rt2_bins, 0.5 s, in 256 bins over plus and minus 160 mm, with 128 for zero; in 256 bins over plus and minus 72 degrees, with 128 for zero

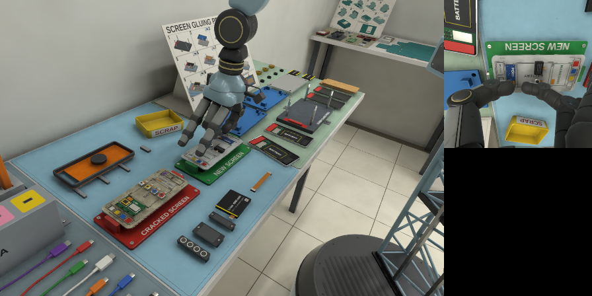R 648 -144 856, 3 3 -100, 67 74 4, 10, tips 0 -18 157, 30 123 158, 0 16 159, -30 121 161. Camera 740 553 1285, -12 -82 -56, -99 7 10

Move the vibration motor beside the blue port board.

0 148 146 119 130 126 116 253 128 131 128 128 125 129 128 123 127 128 126 130
